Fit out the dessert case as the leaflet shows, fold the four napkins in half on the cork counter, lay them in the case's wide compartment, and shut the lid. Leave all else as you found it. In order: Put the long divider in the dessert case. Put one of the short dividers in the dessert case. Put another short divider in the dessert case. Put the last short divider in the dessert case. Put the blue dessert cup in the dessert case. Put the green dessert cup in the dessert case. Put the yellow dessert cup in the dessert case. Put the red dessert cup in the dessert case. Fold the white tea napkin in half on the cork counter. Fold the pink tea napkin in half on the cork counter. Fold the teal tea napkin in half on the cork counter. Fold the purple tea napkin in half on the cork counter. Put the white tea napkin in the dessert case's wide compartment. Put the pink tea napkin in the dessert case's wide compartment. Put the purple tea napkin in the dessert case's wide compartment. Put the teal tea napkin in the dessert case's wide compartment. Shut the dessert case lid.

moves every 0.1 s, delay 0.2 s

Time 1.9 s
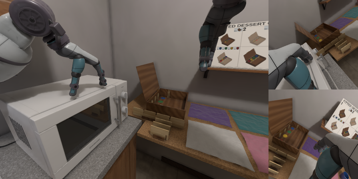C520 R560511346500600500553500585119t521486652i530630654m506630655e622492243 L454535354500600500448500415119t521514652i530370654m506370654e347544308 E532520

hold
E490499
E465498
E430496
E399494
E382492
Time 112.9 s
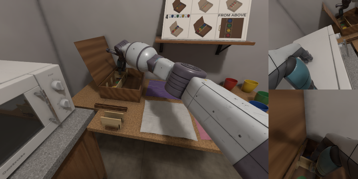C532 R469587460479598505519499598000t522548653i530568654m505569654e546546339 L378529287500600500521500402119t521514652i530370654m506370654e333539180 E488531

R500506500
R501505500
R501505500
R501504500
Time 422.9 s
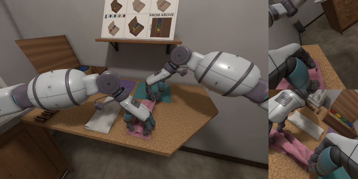C532 R527589372508600499403508523000t521546654i531562655m506561655e625555292 L503603329501600502403501522040t521470652i529410654m506410654e369558310 E510532

R505502500
R509505500
R511506499
R512507499500500501500e508501493
R511507500
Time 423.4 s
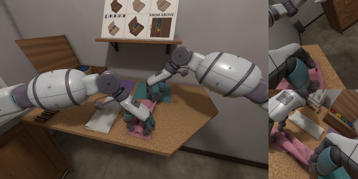C532 R528590372508600499403508522000t521546654i531562655m506561655e626556291 L503603328501600502403501522040t521470652i529410654m506410654e369558310 E510532

R509509501 Lt501502501
R507510501
R505511502
R503512502
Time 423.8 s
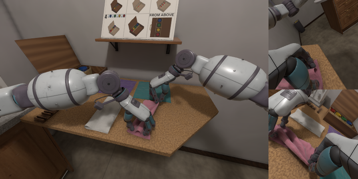C532 R532593372506600499403506522000t521546654i531562655m506561655e629557288 L503603329501600502403501522039t520469652i530410654m505410654e369558310 E510532

R500512503501500500500
R498510504501500501500
R495507504501500502500
R494506504
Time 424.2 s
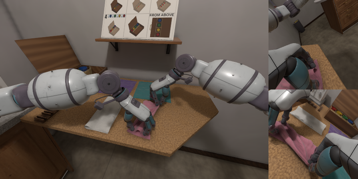C532 R533597372506600499403506523000t521546654i531562655m506561655e629560287 L503603329501600502403501522039t520469653i529410654m505409654e370558310 E510532

R493505504501500501500
R492504504501500501500
R491502504
R491502504500500501500
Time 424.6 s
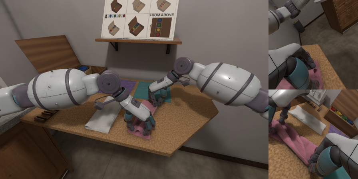C532 R530600373504600500403504523000t521546654i531562655m506561655e628562288 L503603329501600502403501522039t520469653i529410654m505409654e370558310 E510532

R491501503
R491501503501500501500
R492500503e497498503
R494501502
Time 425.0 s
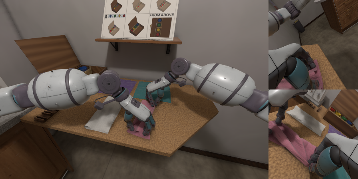C532 R527601374503600500403503523000t521546654i531562655m506561655e626563290 L503603328501600502403501522039t520469653i530410654m505409654e370557310 E510532

hold
R499501500500500501500
hold
hold
